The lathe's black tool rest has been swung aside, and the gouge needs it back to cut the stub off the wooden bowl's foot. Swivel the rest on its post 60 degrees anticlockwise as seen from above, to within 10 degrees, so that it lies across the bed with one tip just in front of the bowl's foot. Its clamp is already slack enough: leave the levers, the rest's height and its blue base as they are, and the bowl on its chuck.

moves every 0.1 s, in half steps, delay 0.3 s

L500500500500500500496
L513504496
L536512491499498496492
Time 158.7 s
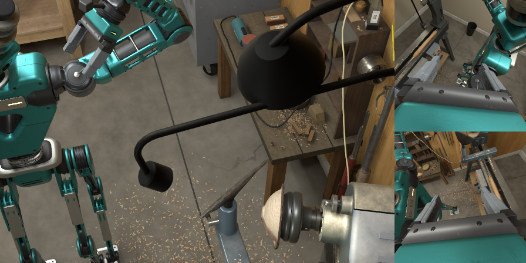C550 R354743441578561515516504401094e267768437 L421731501439567458444502583094e478754562

L561520486499496493500
L580526482500496492497
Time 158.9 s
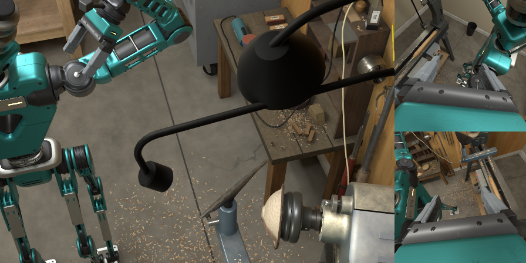C550 R354743441578561515516504401094e267768437 L421731501439567458444502583094e478754562

L571524482500496492500
L548518487
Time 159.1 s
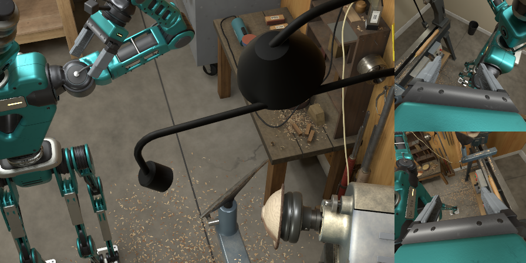C550 R354743441578561515516504401094e267768437 L427733500441568457443503582086e480756560

L531512492500498494500e517530440
L528512492500498494500e511520462
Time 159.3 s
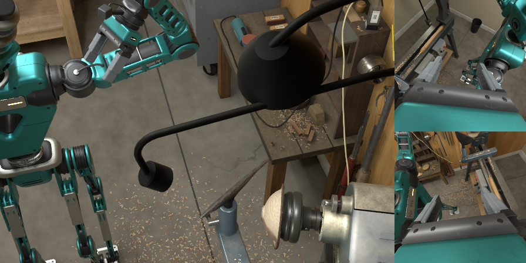C550 R354743441578561515516504401094e266768437 L436736498443570456443505582083e483761554

L528512495e508518476
L530510494500498497500e501512496
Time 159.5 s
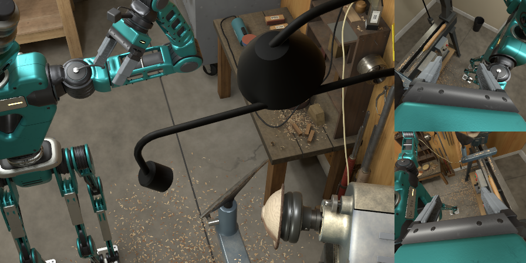C550 R354743441578561515516504401094e266768437 L440737497445570455442506581083e486766545

L528510492500498497496
L521508496500498497500
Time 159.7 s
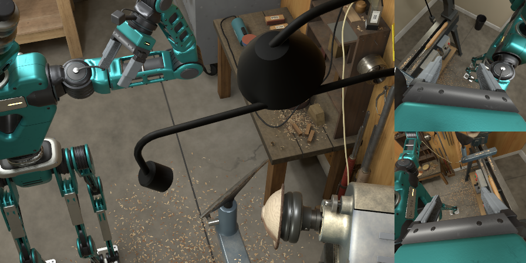C550 R354743441578561515516504401094e267768437 L443738496446571455442507581083e487768541

L516506496
L511504497
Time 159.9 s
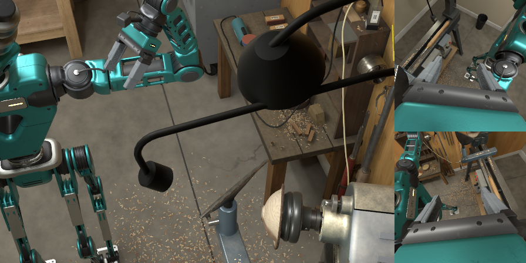C550 R354743441578561515516504401094e267768436 L446739495447572455441507580083e487770540

L511504497500500497500
L513504496
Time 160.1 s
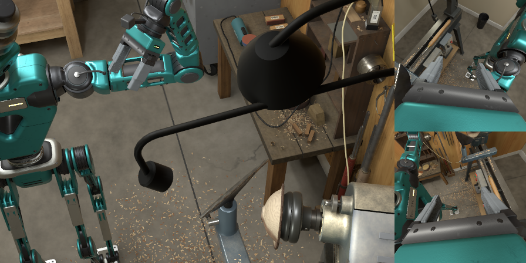C550 R354743441578561515516504401094e267768436 L449740495448572454441508580079e487771540

L513504496499498499500
L513504496499498499500
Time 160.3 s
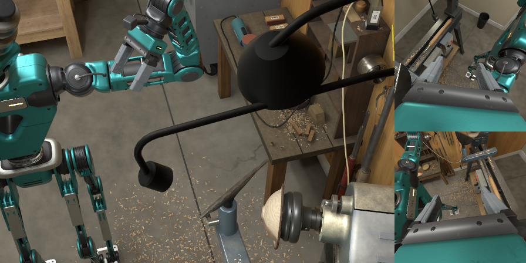C550 R354743441578561515516504401094e267768436 L450741494448572454441508580079e487771541

L513506496
L513506496
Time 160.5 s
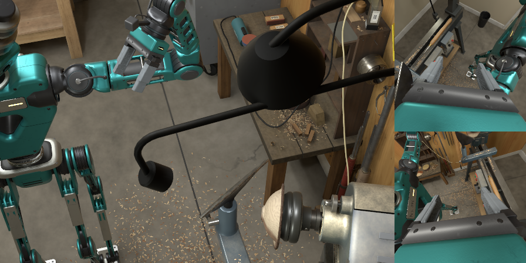C550 R354743441578561515516504401094e267768436 L451741494449573454440509580079e487771542

L513504496500500497500
L514504497
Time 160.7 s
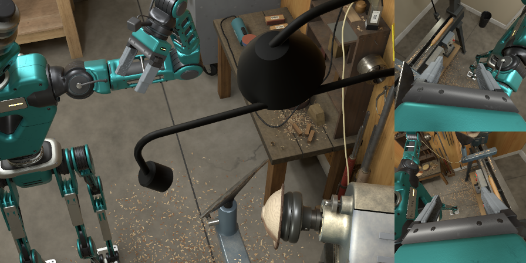C550 R354743441578561515516504401094e267768436 L453742493450573453440509579079e486771543

Re497498500 L514504497e494492525
L514504497501498499500e492490527
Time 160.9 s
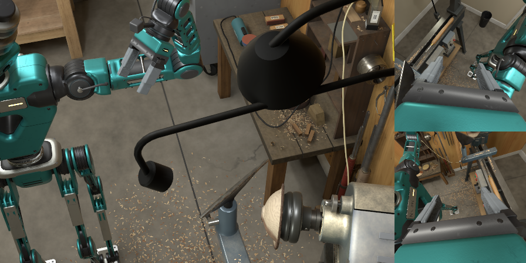C550 R354743441578561515516504401094e267768436 L454742493450573453440510579079e486771544

L516516499501498496496e494500525
L530526496500496494500
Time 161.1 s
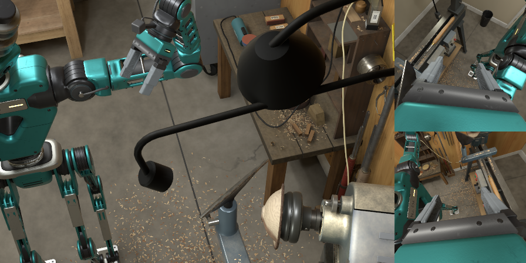C550 R354744441578561515516504401094e267769436 L455743493450573453440510579079e486771545

L545524490500496494500
L550520488500496494500
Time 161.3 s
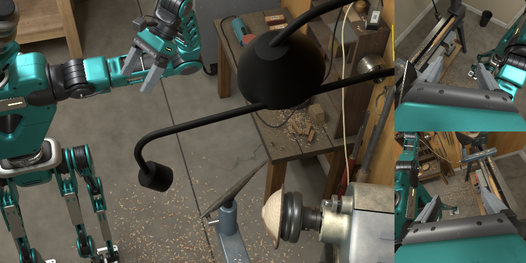C550 R354743441578561515516504401094e267767437 L456741492450573453440510580079e486769546

L545518490497498494496
L531514492499498496500
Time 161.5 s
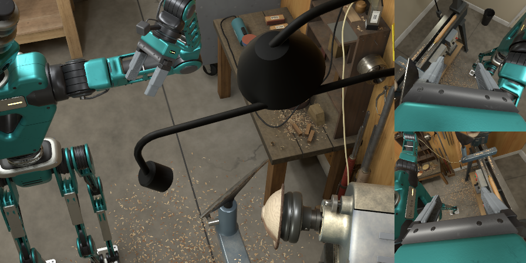C550 R354743441578561515516504401094e266768437 L460744492452574453439511579075e485770548

L513506496
hold
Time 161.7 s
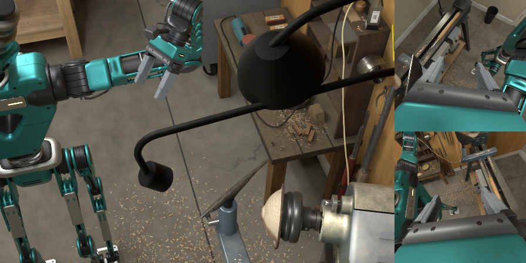C550 R354743441578561515516504401094e266768437 L465746490454575452439513578071e485771549

hold
hold
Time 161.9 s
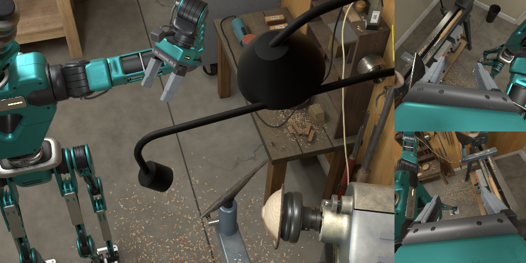C550 R354743441578561515516504401094e266768437 L468747490455575451439514578071e485771550

hold
L501500499
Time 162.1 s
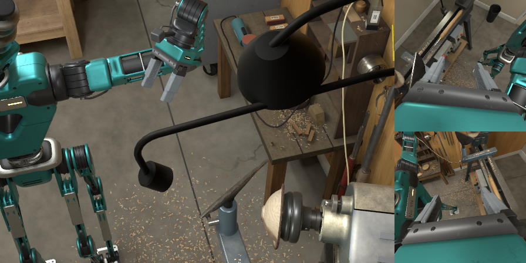C550 R354743441578561515516504401094e266768437 L468748490456575451438514577071e485771550

L507500493499500501500
L517502483496500501500
L529504475496500501500
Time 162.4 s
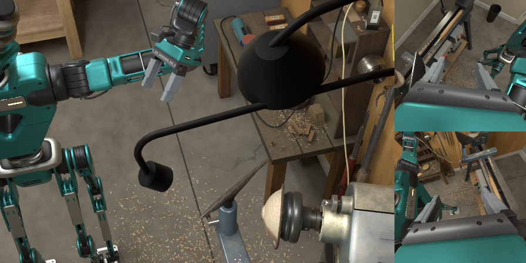C550 R354743441578561515516504401094e266768437 L468748490456575451438514577071e485771550

L540506467493500501500
L552510461493498501500
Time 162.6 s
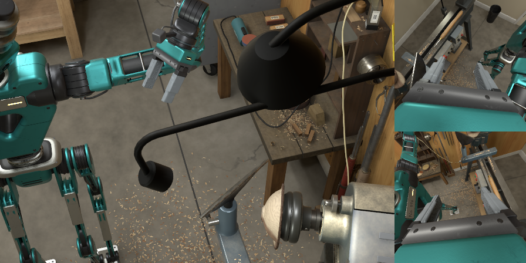C550 R354743441578561515516504401094e266768437 L469748488455574450438515577071e485771550

L562516457492496500500
L572524453492496497500
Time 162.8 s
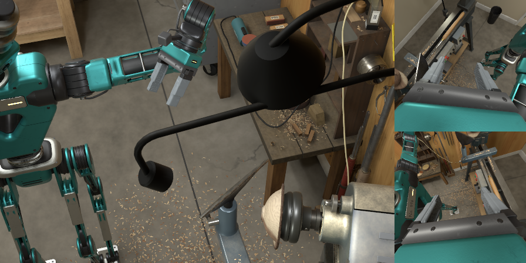C550 R354743441578561515516504401094e266768437 L472748486455574449438515577071e485771550

L580532453494494494500e505496485
L584540458496492490500e505496485
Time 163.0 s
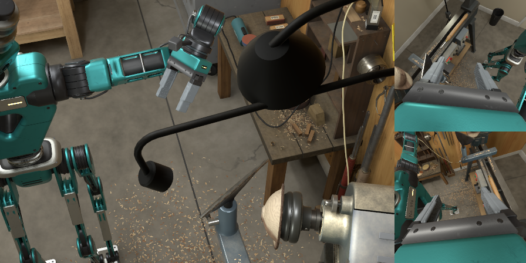C550 R354743441578561515516504401094e266768437 L479749481455571447438517576071e485770549

L588546465497492489500e503494486
L591550473500490486500e502494487
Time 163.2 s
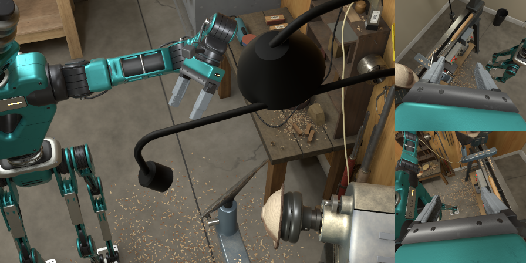C550 R354743441578561515516504401094e266768437 L487752476456570444437520575071e486770547

L592554483503490483500
L588554493505492482500
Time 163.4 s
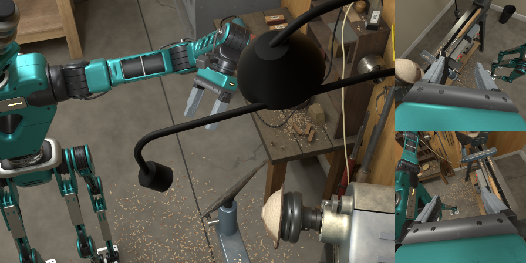C550 R354743441578561515516504401094e267768437 L497757471461571442436524573071e486769546

L579550502505492482500
L569544508506492483500
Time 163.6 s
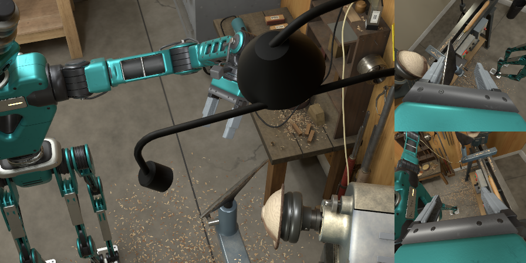C550 R354743441578561515516504401094e266768437 L504761469465573441435526571071e486768544

L558538514506494486500e501494499
L545530512506496489500e500496497
